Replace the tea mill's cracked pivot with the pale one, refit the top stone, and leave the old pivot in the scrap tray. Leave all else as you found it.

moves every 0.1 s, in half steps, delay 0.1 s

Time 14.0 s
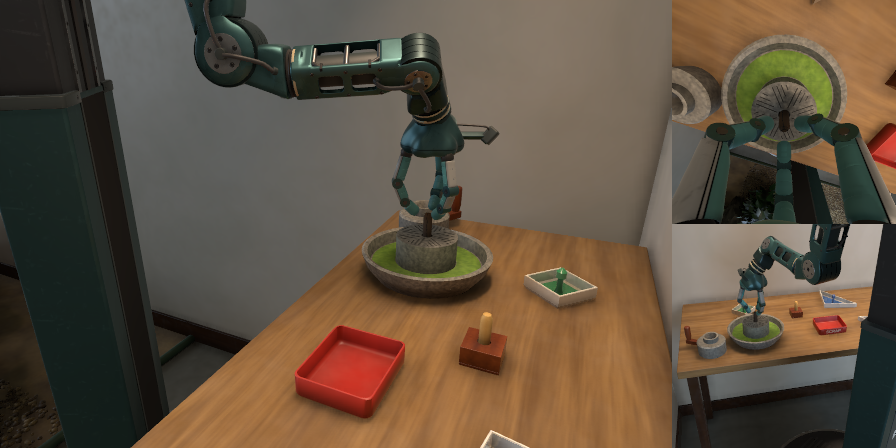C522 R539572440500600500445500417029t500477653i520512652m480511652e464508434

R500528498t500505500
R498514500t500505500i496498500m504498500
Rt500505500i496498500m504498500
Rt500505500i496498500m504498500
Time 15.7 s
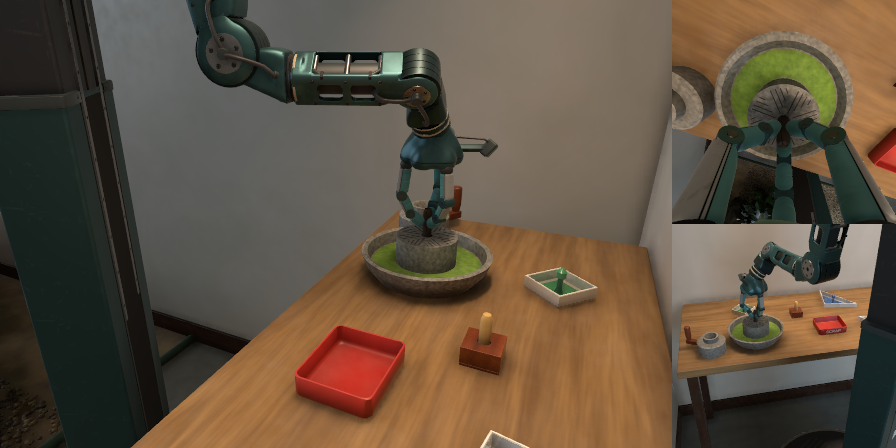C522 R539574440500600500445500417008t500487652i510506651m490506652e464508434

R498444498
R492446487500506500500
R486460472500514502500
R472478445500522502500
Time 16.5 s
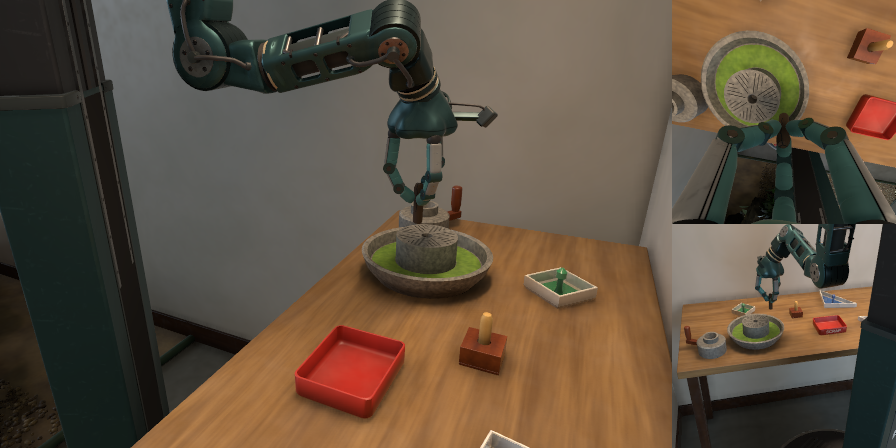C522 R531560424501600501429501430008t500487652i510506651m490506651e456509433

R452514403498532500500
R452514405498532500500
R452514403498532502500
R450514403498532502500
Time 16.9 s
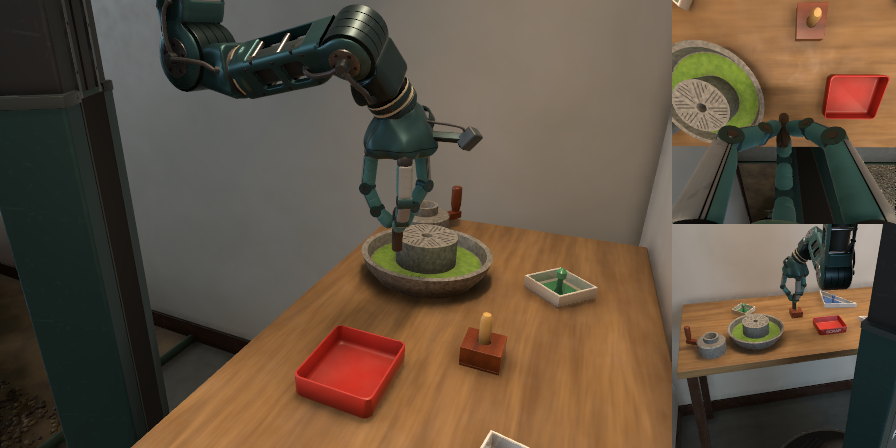C522 R520563403501600501414501449008t500487652i510506651m490506651e452509433

R450516403498532502500
R452522405498532502500
R456532408498532500500
R463548423498530500500
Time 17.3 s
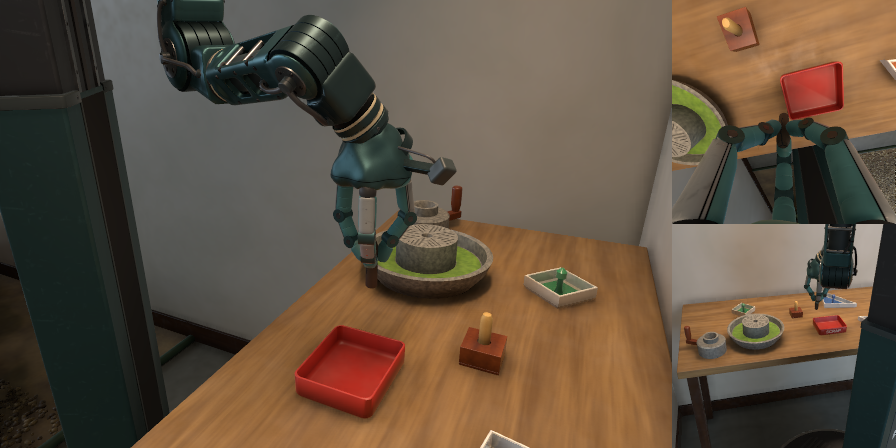C522 R510566383500600501404500471008t500487652i510506651m490506651e453509430

R472558445500528502500
R483550469500520502500
R494532487498512500500
R500518498
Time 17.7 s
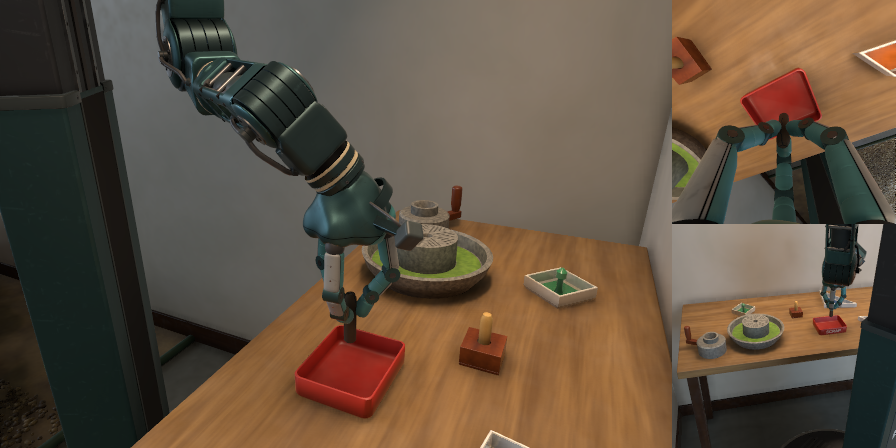C522 R503577371500600501400500490008t500487652i510506651m490506651e454508425

hold
R500502502i465479467m536478465
Ri465479467m536478465
Ri465479467m536478465
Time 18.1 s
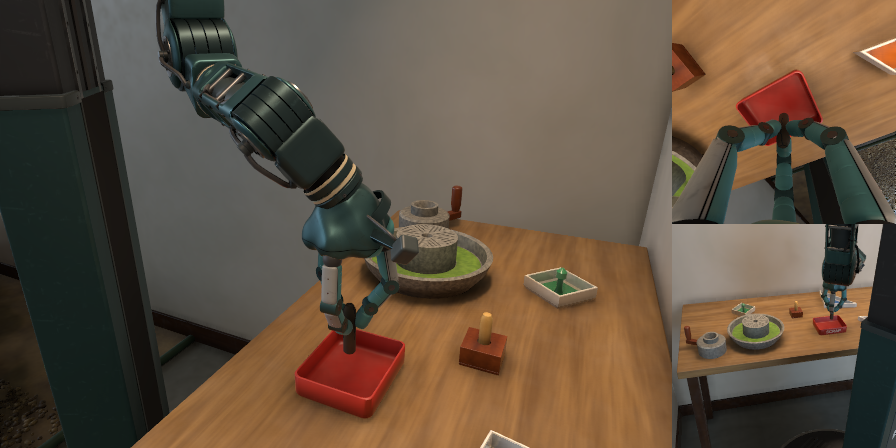C522 R503579370500600500400500492008t500487652i510506651m490506651e454508425

Ri465479467m535478465
R500502500i465479467m535478465
R500512500i465479467m535478465
R500522500i465479467m535478466
R500534500i465479467m535478466
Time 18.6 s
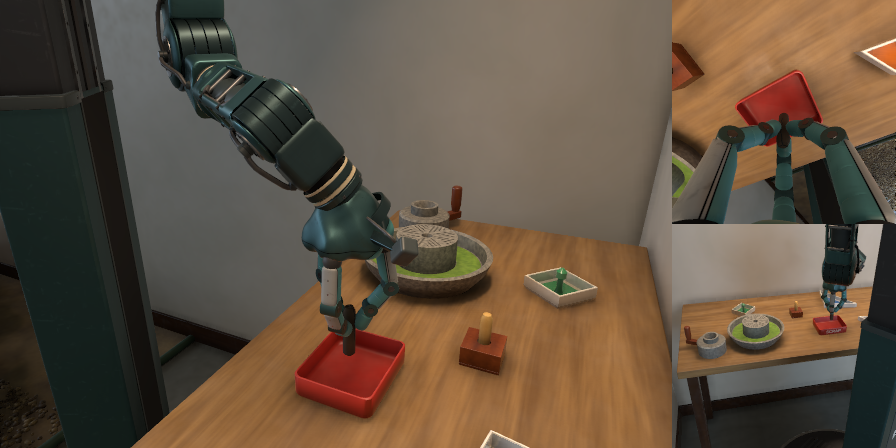C522 R503580370500600500400500492007t500487652i510506651m490506651e454508425

R500542500i465479467m535478466
R500534500i465479467m535478465
R500520500t500525484i472483477m529482476
R500510500t500509496i489493494m511493494
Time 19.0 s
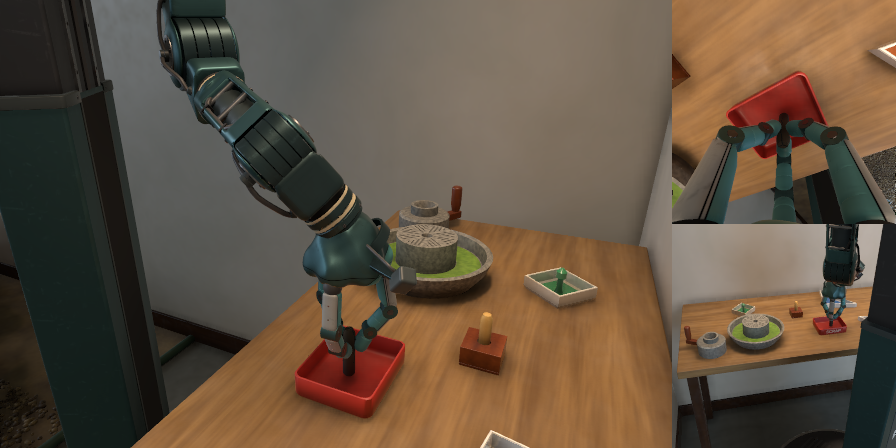C522 R503588370500600500400500492007t500487652i510506651m490506651e456508423

R500506500t500499500i501500500m499500500
Rt500499500
Rt500499500i501501500m499501500
Rt500498499i501501499m499501499
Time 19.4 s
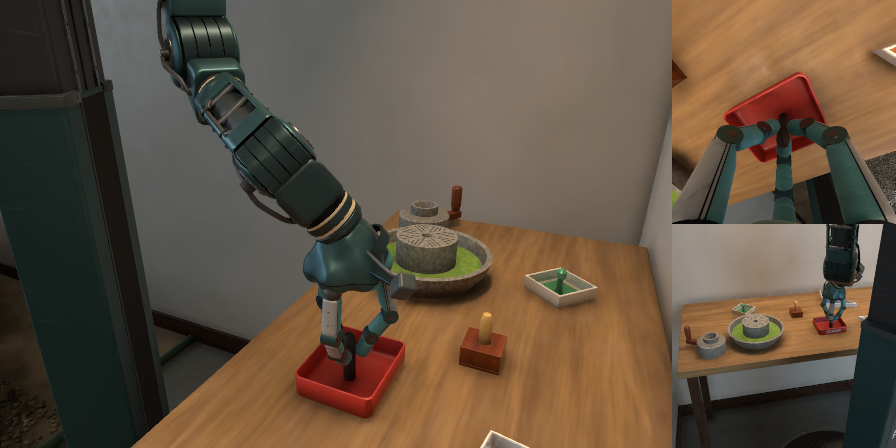C522 R503589370501600500400501492012t500485652i512507652m488507652e456508423

Rt500495500i505503500m495503500
Rt500491500i508505500m492505500
R500498500t500494500i507504501
Rt500497500m496502501
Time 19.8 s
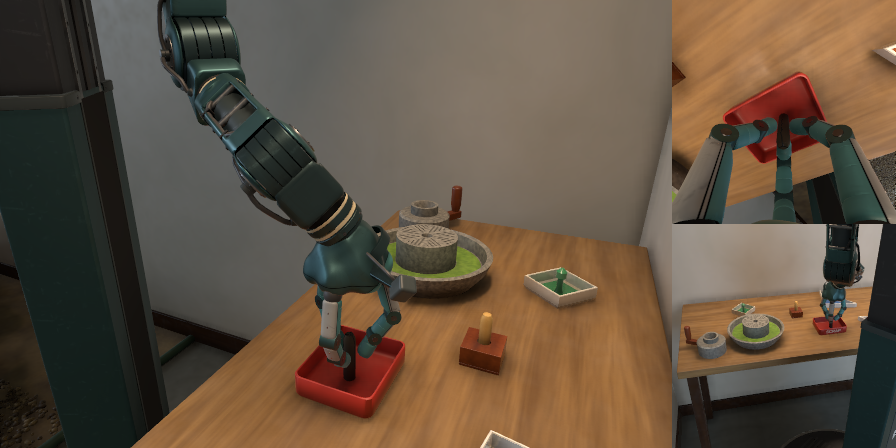C522 R503590370500600500400500492021t500480652i516509652m484509652e456508423

R500496500
R500486500
R500470500
R502446500500498500500
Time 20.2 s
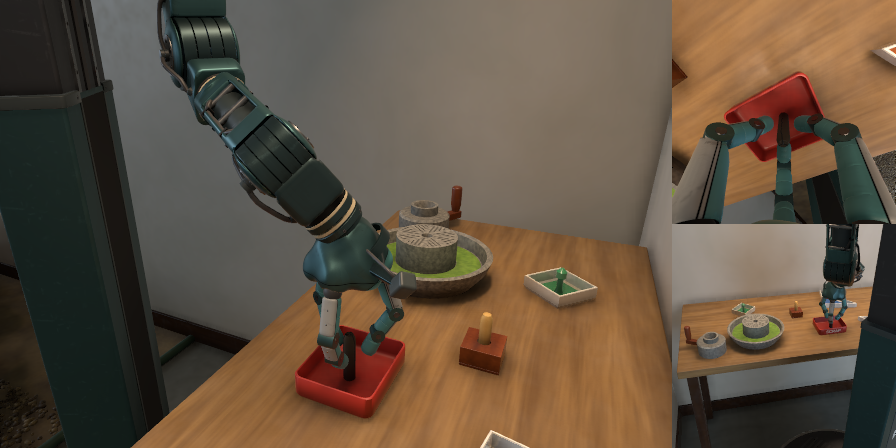C522 R503588370500600500400500492030t500477652i520511652m480512653e456508423

R512430504500494500500
R541432510500488500500
R570448517500484502500
R596470521502482502500
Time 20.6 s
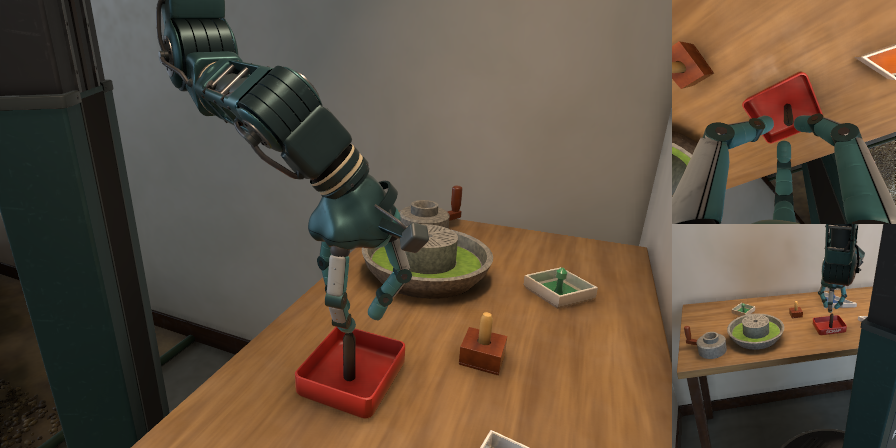C522 R507575371501600500401501487029t500477652i520511652m480512653e455508425

R606488523502480500500
R610496523500478498500
R607502525500478498500
R600510524500480498500
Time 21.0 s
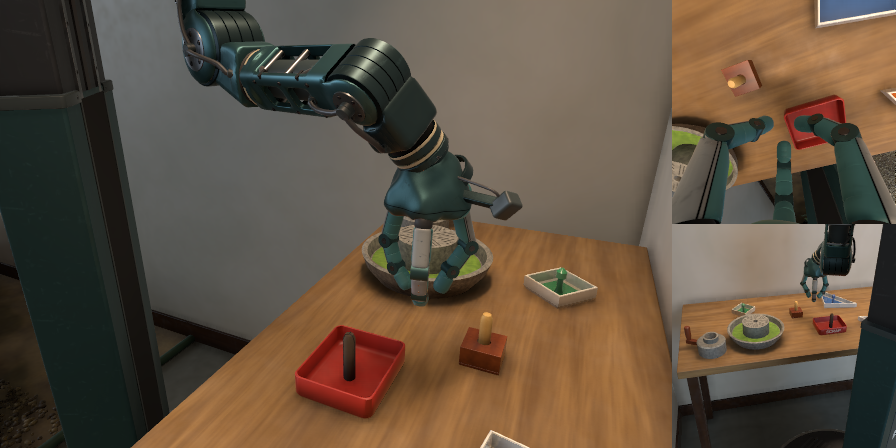C522 R528571376500600500404500473029t500477652i520511652m480512653e466506418

R584518519500484498500
R555522513500488498500
R525522506500492500500
R508514501
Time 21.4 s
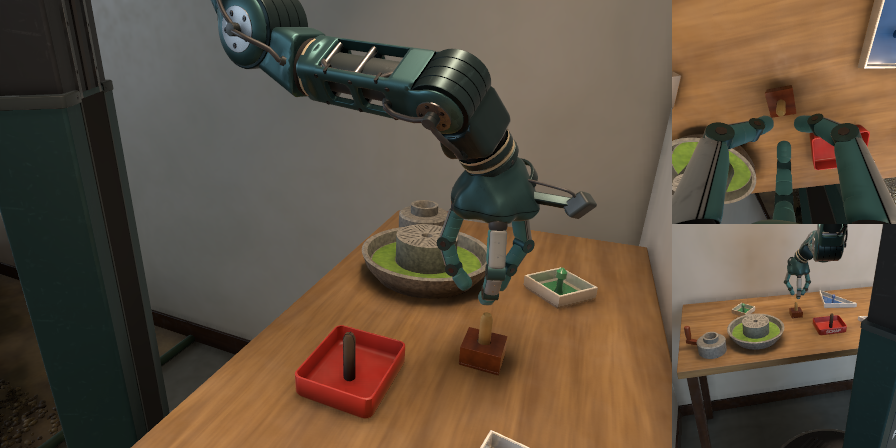C522 R546575380500600500408500461029t500477652i520511652m480512653e479500412

hold
R500500500500500498500
hold
hold
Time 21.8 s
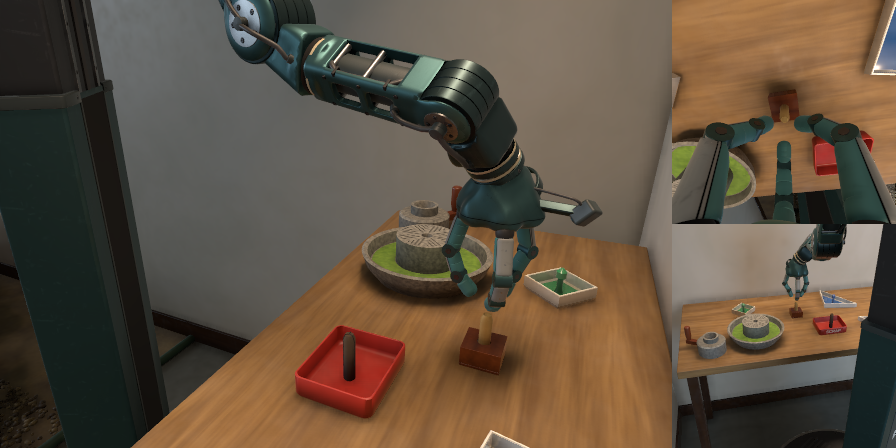C522 R547577380500600500408500460029t500477652i520511652m480512653e481499411

R500502500
R500510500
R500520500
R500536500
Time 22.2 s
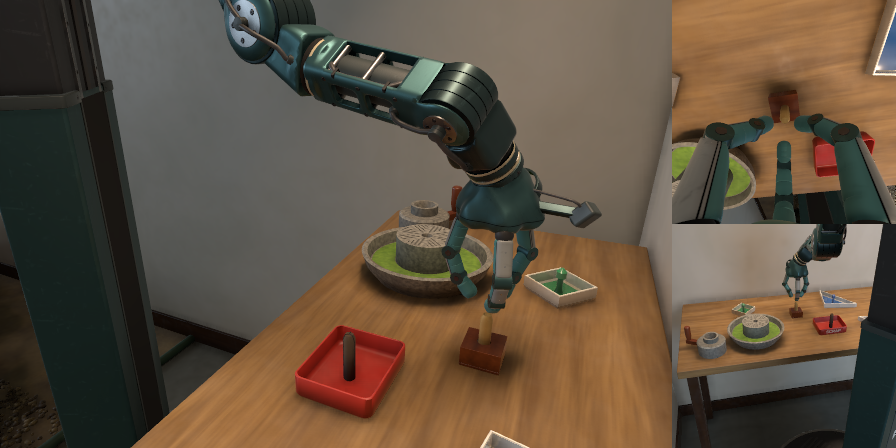C522 R547578380500600500408500460029t500477652i520511652m480512653e481499411

R502548500t500502500i498499500m503498500
R502544500t500505500i496498500m505497500
R502530498
R500514500t500505500i496498500m505497500
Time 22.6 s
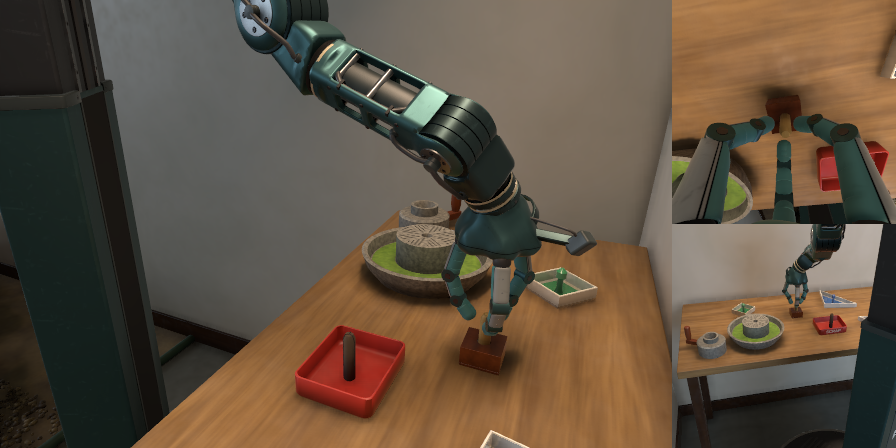C522 R547586380500600500408500460026t500479652i519511652m482510653e486495408

Rt500505500i496498500m505497500
Rt500505500i496498500m505497499
Rt500505500i496498500m505497499
Rt500505500i496498500m505497500
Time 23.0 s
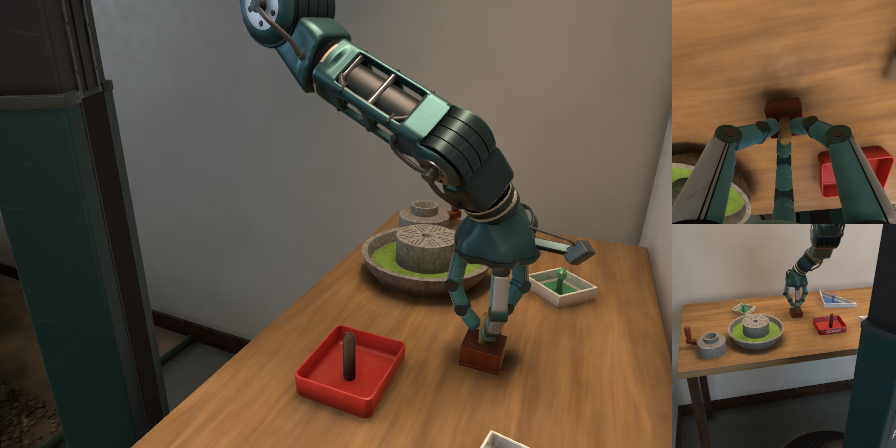C522 R547588380500600500408500460014t500485652i514508652m488507653e487494407

Rt500503499i496498498m505497498
Rt500508495i489493493m512493493
Rt500513492i482490488m518490487
Rt500514492i481489488m518489487
